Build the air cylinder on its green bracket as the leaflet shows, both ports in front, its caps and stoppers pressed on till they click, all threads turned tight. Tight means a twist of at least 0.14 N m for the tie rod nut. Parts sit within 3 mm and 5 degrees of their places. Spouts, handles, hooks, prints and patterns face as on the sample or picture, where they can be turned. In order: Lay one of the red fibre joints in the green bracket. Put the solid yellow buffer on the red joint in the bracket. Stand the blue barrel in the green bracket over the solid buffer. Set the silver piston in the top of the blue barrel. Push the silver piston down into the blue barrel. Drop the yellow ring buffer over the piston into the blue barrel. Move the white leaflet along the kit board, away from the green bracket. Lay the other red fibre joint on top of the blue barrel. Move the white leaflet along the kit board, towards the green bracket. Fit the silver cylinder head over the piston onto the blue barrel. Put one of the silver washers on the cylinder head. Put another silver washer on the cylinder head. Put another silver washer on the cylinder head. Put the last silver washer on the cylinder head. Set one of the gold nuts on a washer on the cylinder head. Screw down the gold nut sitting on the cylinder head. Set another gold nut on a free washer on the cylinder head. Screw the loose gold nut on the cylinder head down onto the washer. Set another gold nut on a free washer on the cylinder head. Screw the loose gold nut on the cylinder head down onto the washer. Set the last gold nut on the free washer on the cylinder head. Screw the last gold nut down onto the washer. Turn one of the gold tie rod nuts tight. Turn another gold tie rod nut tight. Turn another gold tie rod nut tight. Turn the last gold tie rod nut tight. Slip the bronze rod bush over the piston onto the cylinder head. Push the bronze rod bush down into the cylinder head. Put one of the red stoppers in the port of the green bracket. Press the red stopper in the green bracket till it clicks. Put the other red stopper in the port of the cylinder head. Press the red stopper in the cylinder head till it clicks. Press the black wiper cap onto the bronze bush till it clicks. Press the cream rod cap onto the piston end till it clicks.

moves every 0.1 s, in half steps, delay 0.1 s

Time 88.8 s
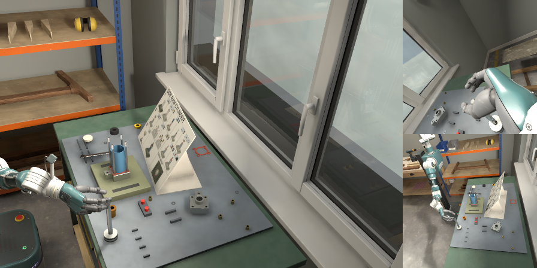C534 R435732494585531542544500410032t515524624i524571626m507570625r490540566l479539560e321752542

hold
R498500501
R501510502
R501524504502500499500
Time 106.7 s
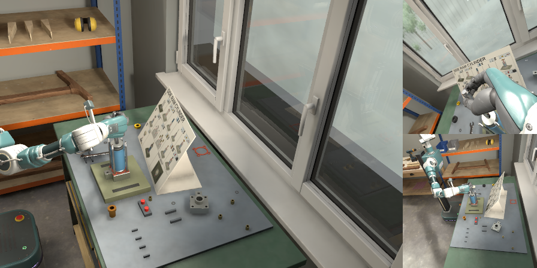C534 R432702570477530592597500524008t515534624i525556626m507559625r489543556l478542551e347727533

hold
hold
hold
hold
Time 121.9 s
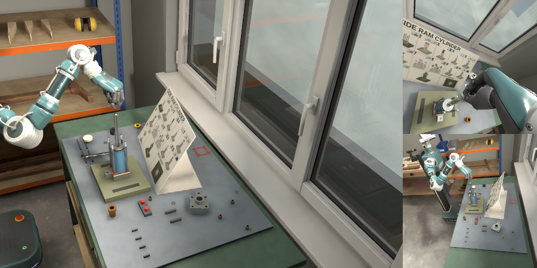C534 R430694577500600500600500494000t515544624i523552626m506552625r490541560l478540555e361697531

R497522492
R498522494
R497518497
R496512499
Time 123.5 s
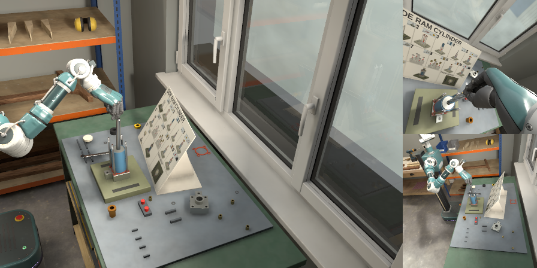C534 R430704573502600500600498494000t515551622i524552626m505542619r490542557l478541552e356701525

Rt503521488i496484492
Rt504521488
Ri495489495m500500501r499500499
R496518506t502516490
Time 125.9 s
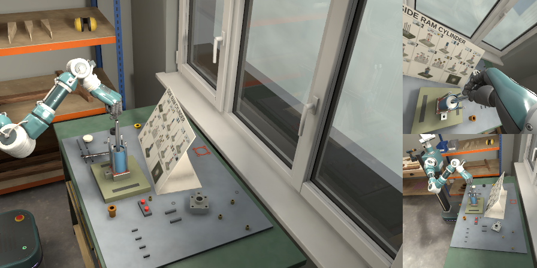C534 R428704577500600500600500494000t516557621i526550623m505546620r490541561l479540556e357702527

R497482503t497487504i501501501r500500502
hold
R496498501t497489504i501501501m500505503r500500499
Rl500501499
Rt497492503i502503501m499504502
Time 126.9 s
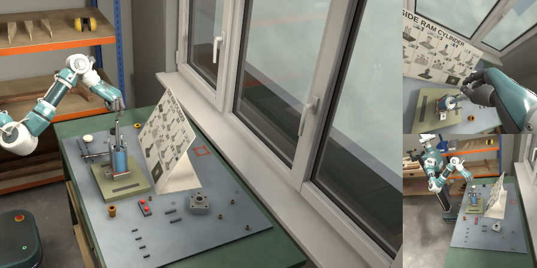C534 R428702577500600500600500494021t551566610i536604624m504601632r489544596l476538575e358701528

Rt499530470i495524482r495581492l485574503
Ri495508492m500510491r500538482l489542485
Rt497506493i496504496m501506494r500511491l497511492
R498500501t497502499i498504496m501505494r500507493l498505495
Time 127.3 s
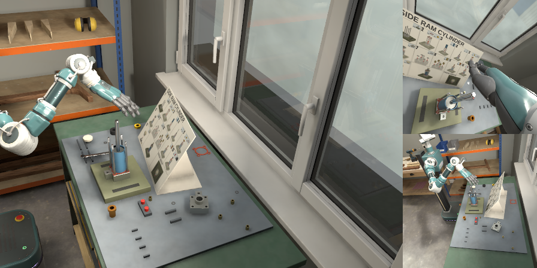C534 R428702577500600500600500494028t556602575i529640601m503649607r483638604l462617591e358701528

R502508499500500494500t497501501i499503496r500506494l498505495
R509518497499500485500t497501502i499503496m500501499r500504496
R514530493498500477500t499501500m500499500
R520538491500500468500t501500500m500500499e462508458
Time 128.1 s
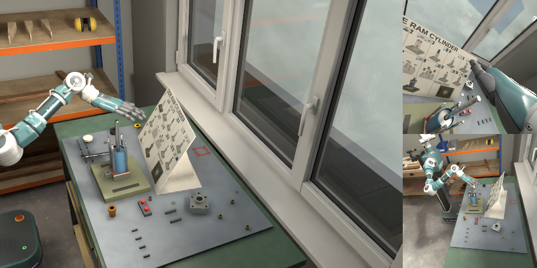C534 R437714574532595498595468494030t556604574i527644597m504653602r483645597l460623585e346705517

R515530495500500475500
R509520497498500482500i500502498
R504510499
Ri500502497
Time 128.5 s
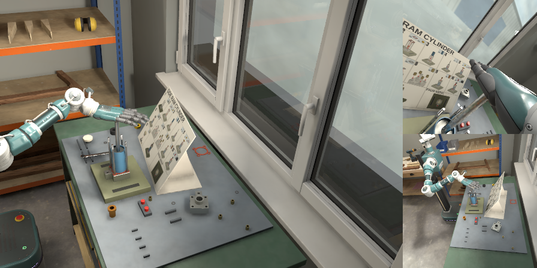C534 R441719573547588497588453495030t556604574i527644597m504654602r483645597l460623585e343708514

Ri500501499
Ri500499501
Ri500498502
Ri500499501
hold
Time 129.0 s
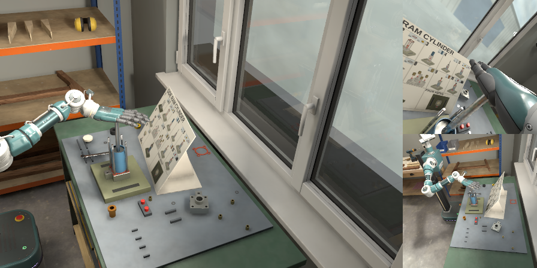C534 R441720572547588497588453495030t556604574i527644597m504654602r483645597l460623585e343708514

R498496501
Ri500499501
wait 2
R496502501
R496506501
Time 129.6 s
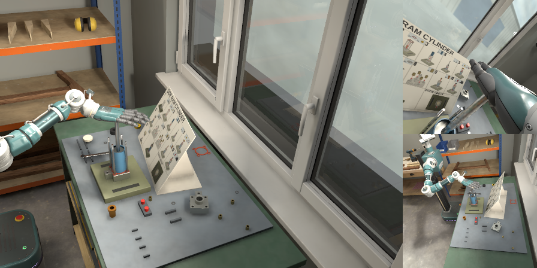C534 R441720572547588497588453495029t556604574i527643597m504654602r483645597l460623585e343707514

R496510501
R496510501
R496510501
R496510501502500499500
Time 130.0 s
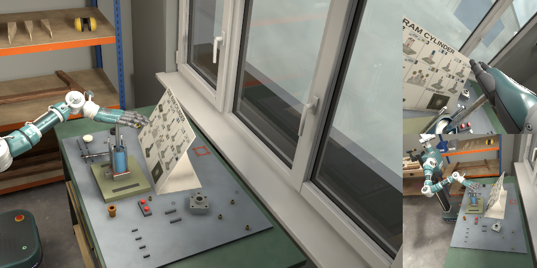C534 R441722572547588497588453495029t556604574i527643597m504654602r483645597l460623585e342708514

R498510501
R498510501
R497510503
R495510504
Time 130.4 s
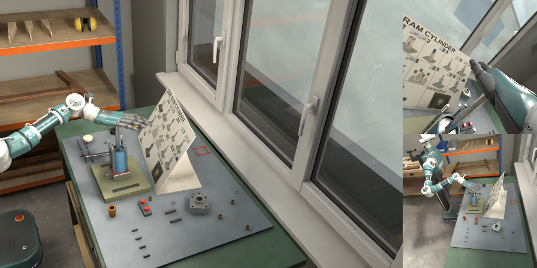C534 R441724572547588497588453494029t556604574i527643597m504654602r483645597l460623585e342709514

R493512505
R494514506
R496516506
R496520506
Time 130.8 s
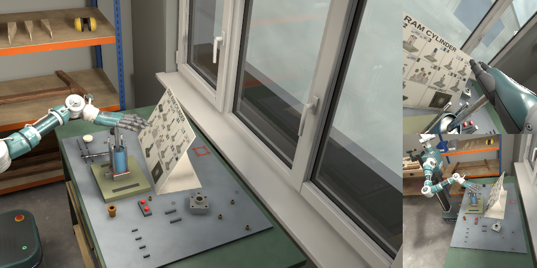C534 R441725573547588497588453494029t556604574i527643597m504654602r483645597l460623585e342710515

R496524506
R496524506
R496522506
R496522506
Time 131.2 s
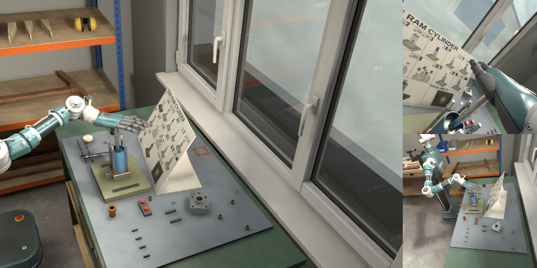C534 R440727574547588497588453494029t556604574i527643597m504654602r483645597l460623585e341711515

R496522506
R496522506
R497522503
R497524503
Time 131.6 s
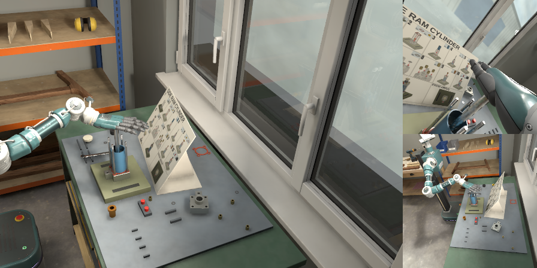C534 R440730575547588497588453494029t556604574i527643597m504654602r483645597l460623585e341712515

R497524503
R497524503
R496524501
R496524501e494500496
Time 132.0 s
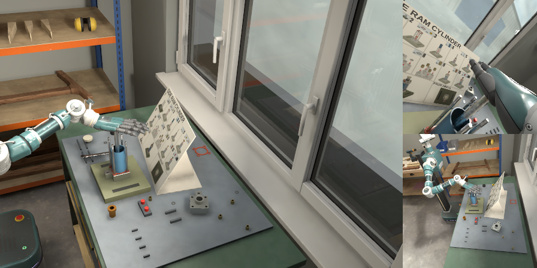C534 R440732575547588497588453495029t556604574i527643597m504654602r483645597l460623585e341713516

R496524501
R499522503
R497522503
R497522503
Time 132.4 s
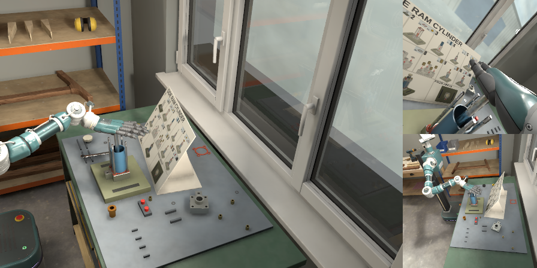C534 R440735575547588497588453494029t556604574i527643597m504654602r483645597l460623585e340713515

R496524501
R496524501
R496524501
R499524503
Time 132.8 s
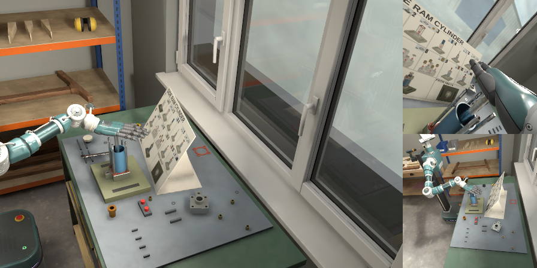C534 R440737575547588497588453494029t556604574i527643597m504654602r483645597l460623585e340714516

R499524503
hold
R496514501
hold
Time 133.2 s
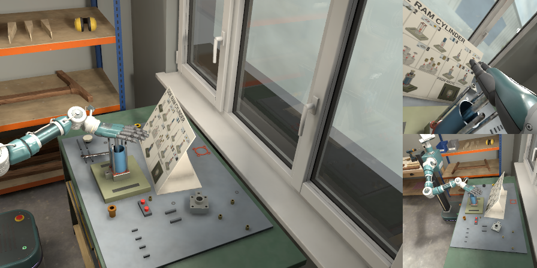C534 R440739575547588497588453494029t556604574i527643597m504654602r483645597l460623585e340715516

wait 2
R496514501
R496518501
R498522501
R498526501
R498528501
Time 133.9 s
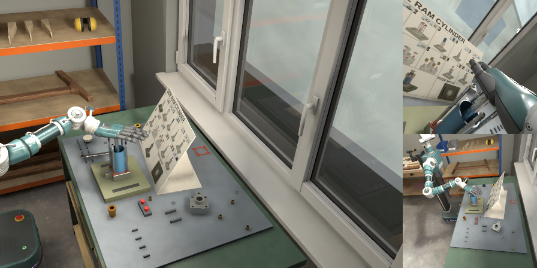C534 R440739575547588497588453495029t556604574i527643597m504654602r483645597l460623585e340715516

R497532503
R501500502
hold
R501502502
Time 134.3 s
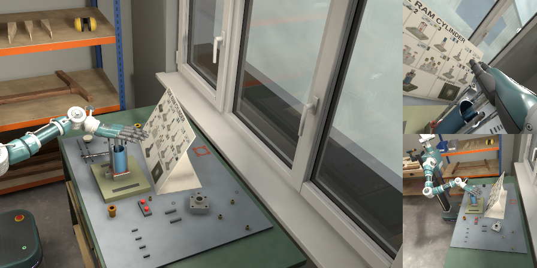C534 R440739574545589497589455495029t556604574i527643597m504654602r483645597l460623585e340715516

hold
hold
hold
R496486501
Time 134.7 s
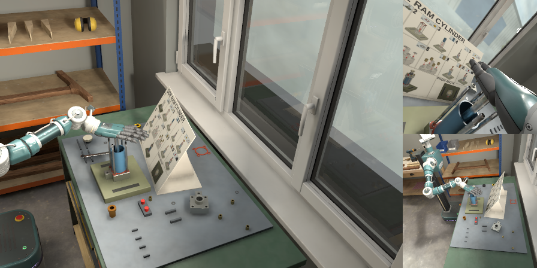C534 R440739575546589497588453494029t556604574i527643597m504654602r483645597l460623585e340715516

R496468501500500500500
R496448499501498508500
R494440500500498517500
R491436499500496525500
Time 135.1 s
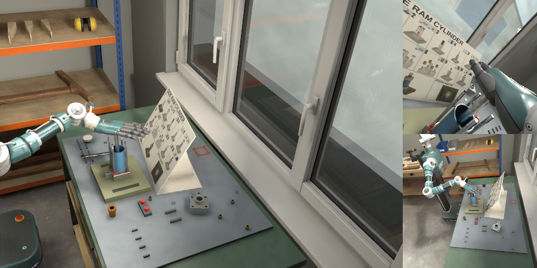C534 R440732574543590498590457495029t556604574i527643597m504654602r483645597l460623585e342711516

R491436499500494532500
R491434499500494536500
R490438501500494536500
R490442501499494532500
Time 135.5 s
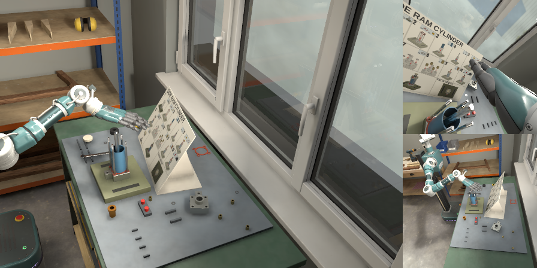C534 R437719574520598500598480498029t556604574i527643597m504654602r483645597l460623585e350705520

R490450501499494528500
R492462501499496522500
R494474500501498515500
R496486499500498506500
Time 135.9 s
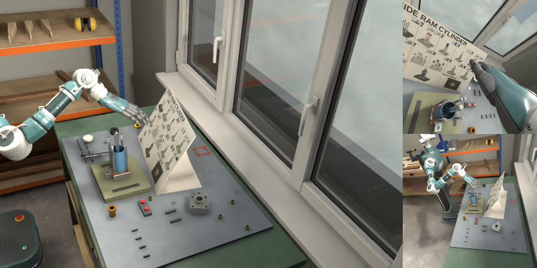C534 R435710574502600500600498502029t556604574i527643597m504654602r483645597l460623585e356702526

hold
R496498501
hold
hold
Rt510493504i500496505m500497502r500498502
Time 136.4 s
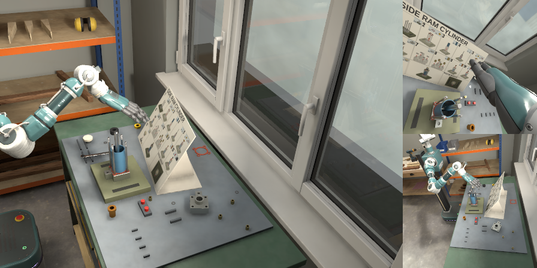C534 R435709574500600501600500503029t556604574i527643597m504654602r483645597l460623585e356702526

Rt522469520i499489512m501487512r500480516l501492507
Rt514439538i498473522m502473518r504428519l506460519
Rt481416545i498472519m502461518r507402484l515426502
Rt444415531i499481512m501469511r506425454l517429468
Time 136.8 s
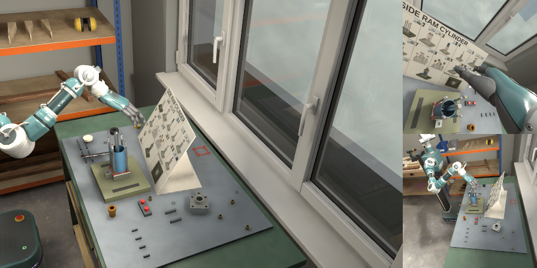C534 R435709574500600501600500503060t571547612i525619618m506625621r486571615l473580603e356702526

Rt446442512i499490505m500481505r503469451l505459459
Rt470473500i499493503r501495476l506491472
Rt490488497r500500493l504500494
Rt494495498m500499500r500500498l502500497 B501501500
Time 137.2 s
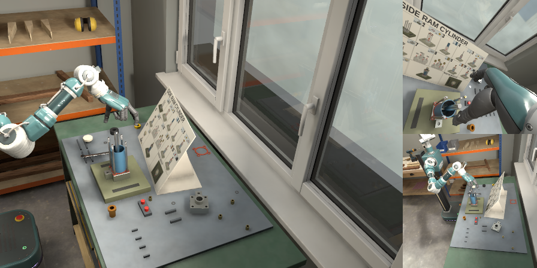C534 R435709574500600501600500503096t520491624i524607624m506607626r490540567l478539562e356702526

B506507500
B516519500
B527531500
B533537501
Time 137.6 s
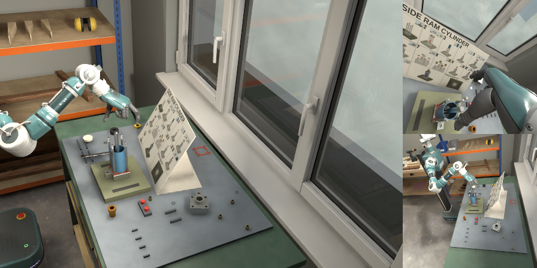C534 R437709582500600501600499502096t515487623i524606624m506606626r490540566l479539560e359702535

B531535501
B522525500
B510512499
hold
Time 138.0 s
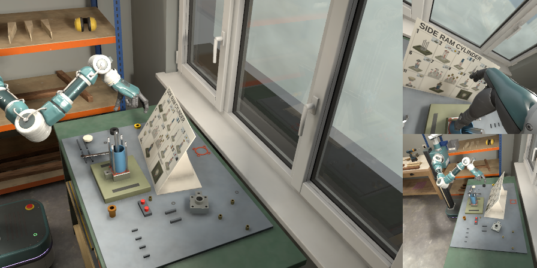C534 R442710599500600500600500503096t515488623i524606624m506606626r490540566l479539560e362702549

hold
hold
hold
hold
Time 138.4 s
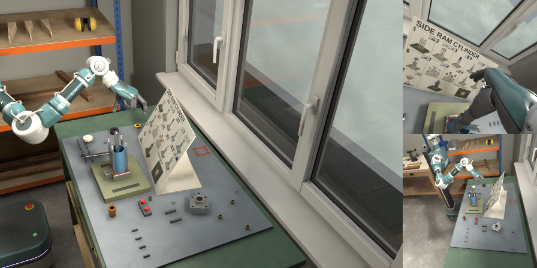C534 R441710596500600501600500502096t515488623i524606624m506606626r490540566l479539560e362702548

hold
hold
hold
R496508518t500508502i500491502m500495500
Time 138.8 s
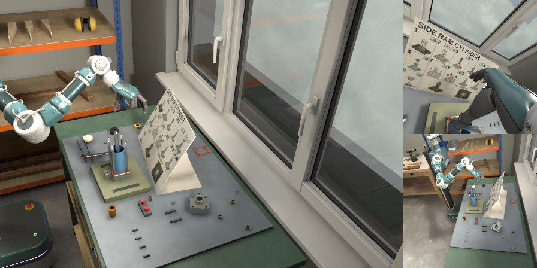C534 R441709597500600501600500503096t515488623i524606624m506606626r490540566l479539560e362702548

R493520541500502500500t500514502i500485502m500489500
R491536565500504500500t500514501i500485501m500489500
R491546577500506500500i500490499m500489499
R489552589500506500500i500491500m500489500
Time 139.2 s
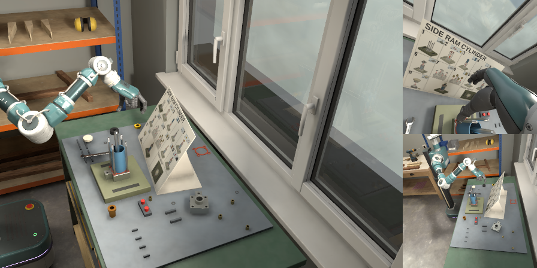C534 R440717608500600501600500500074t515502626i523589626m506594625r490540566l479539560e365707555

R489554595499506498500i500489500m500488500
R487556598499506498500t500501498i500495500m501488500
R487558598500506500500t500508500i500496500m501495500
R487558598500506500500t500512500i500497500m500495500
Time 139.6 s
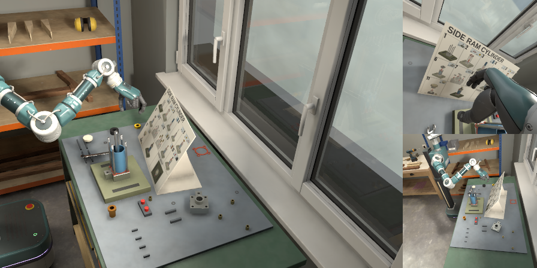C534 R439729628500600500600500495059t515506624i523580625m507580625r490540566l479539560e369714568

R487558598500506500500t500502500i500498500m500499500l500500499
R489558597500506500500t500505499i500494499m500494499r500500498l500501498
R489558597502506499500t500502500i500499500m500499500r501500500l500500499e504522573
R488562593501506497500t500504500i500498500m500499500
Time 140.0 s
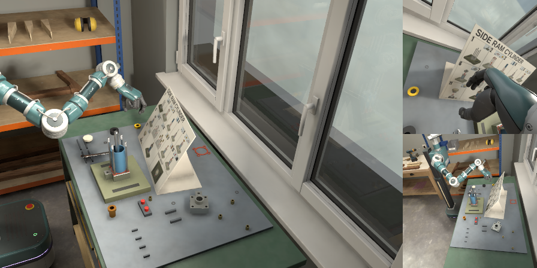C534 R437742648500600500600500491047t515514624i523575625m506576625r490540565l478539559e370720584

R488568587499506498500t500509500i500497500m500497500r500500499l501500499
R489576582500506500500t500502500i500501500m500501500r500500501l501500501
R491580577500506500500
R491580567500506500500r500500501l500500501
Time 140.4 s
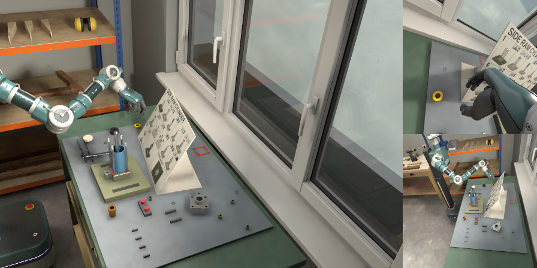C534 R436757666500600500599500486043t515518624i523576625m506577625r490540566l479539560e368725599

R493574553
R494556538501504497500t500499500
R494538525
R496518512
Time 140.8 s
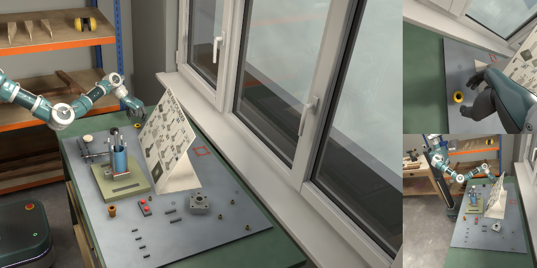C534 R435770674500600500599500484046t515517624i523577625m507578625r490540566l479539560e365729608

hold
R498500501
hold
R498500501
R502510499
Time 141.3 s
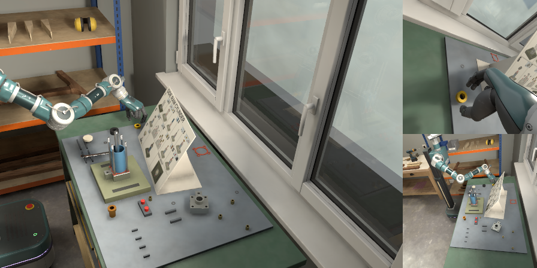C534 R435771675500600500599500484046t515516624i523577625m506578625r490540566l479539560e365729609

R506520498500502500500
R504528501
R503526501
R500524500e501498504
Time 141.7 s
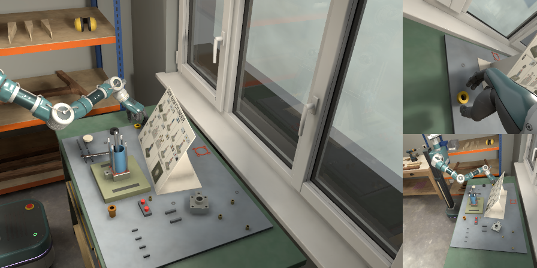C534 R436776675500600500598500483046t515516624i523577625m506578625r490540566l479539560e364730610

R498518501500500500500e503498503
R498510501
hold
hold
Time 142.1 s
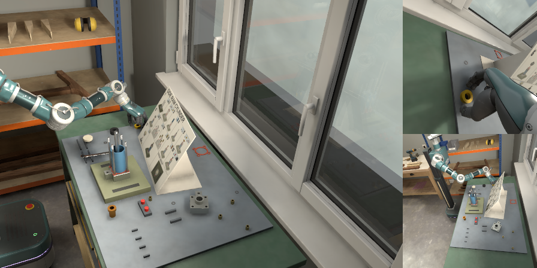C534 R437779675500600500598500483046t515516624i523577625m506578625r490540566l479539560e365730610

hold
Rt500505500i500495500m500495500
hold
Rt500505500i500495500m500495500
Rt500504500i500495500m500495500
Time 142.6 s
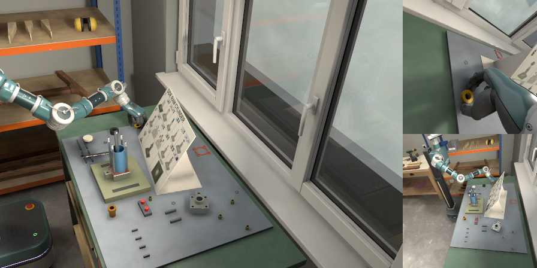C534 R437779675500600500598500483037t515521624i523572625m506573625r490540566l479539560e365730610

Rt500504500i500495500m500495500
Rt500504500i500495500m500495500
Rt500504500i500495500m500495500
Rt500505500i500495500m500495500
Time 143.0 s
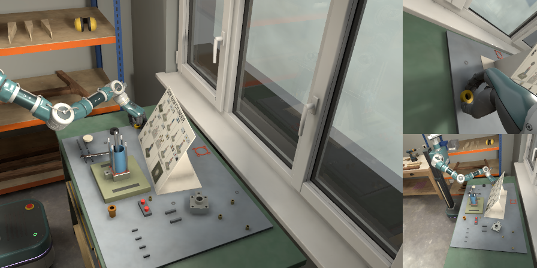C534 R437779675500600500598500483027t515525625i524566626m506567625r490540566l479539560e365730610

Rt500501500i500499500m500499500
Rt500507498i500498499m500498499r500500499l500500499
Rt501513497i499495498m500496498r500500497l500500497
Rt501516496i499493498m499494497l501500497
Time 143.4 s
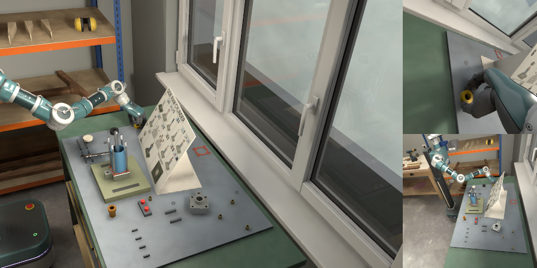C534 R437779675500600500598500483025t515526624i524566625m507566625r490540565l479539559e365730610

Rt501514496r500500497
Rt502514496i499492498m500493498r500500497l501501497
hold
Ri499491498r500500497l500500498
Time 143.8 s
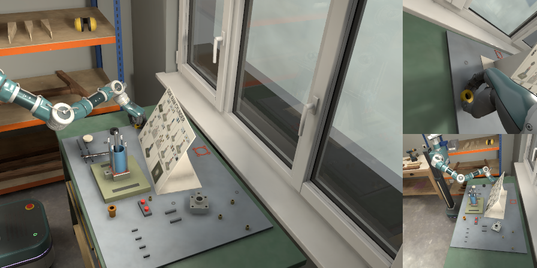C534 R437779675500600500598500483024t515527624i524566625m506565625r490540561l479540555e365730610

Rt501514497r500500497l500500498
R498490501
R498476501
R498458501r499501498l500501498
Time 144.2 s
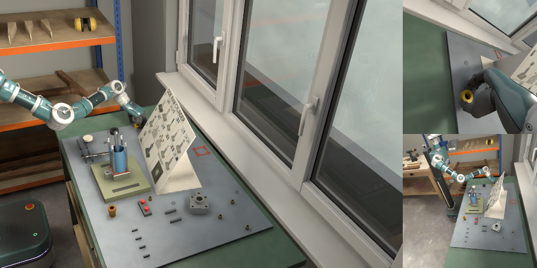C534 R437777675500600500598500483024t515526624i524565626m506565625r491540558l479540553e365729610

R497444499
R497440499
R498448501t502515496r500502499l500501499
R496466501
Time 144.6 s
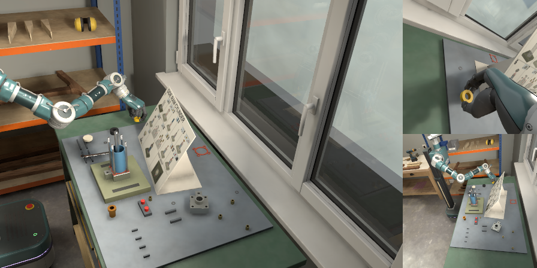C534 R437766675500600500598500483024t515526624i524565626m506565625r490541557l478541551e367727609

R496484501
hold
hold
hold
B496498500
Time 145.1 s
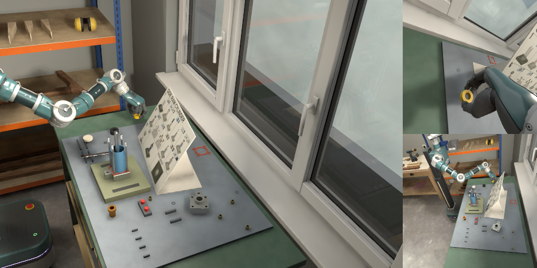C534 R437764675500600500598500483024t515527624i524565626m506565625r490542556l478542551e367726609

B487493500
B473487501
R494494494500502500500 B460481501
R494494494 B450476500
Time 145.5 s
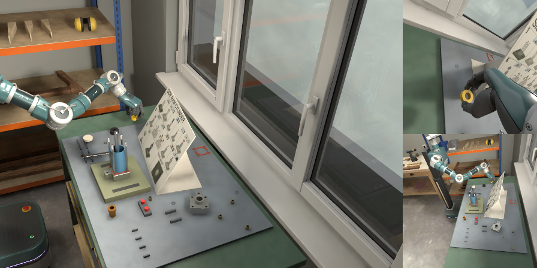C534 R430765667500600500598500482024t515527624i524565626m506565625r490542556l478542551e361726600

B446474500
B446474500
B452477501
Rt503514497 B462482501
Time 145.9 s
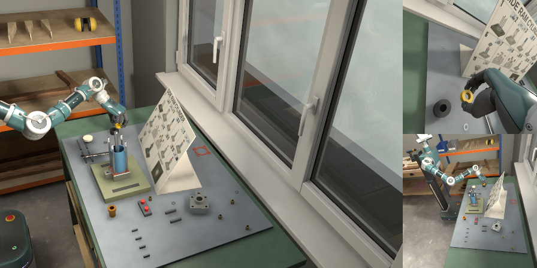C534 R415764647500600500598500482024t515527624i524565626m506565625r490542556l478542551e346726581

B475488501
B489495500
hold
hold
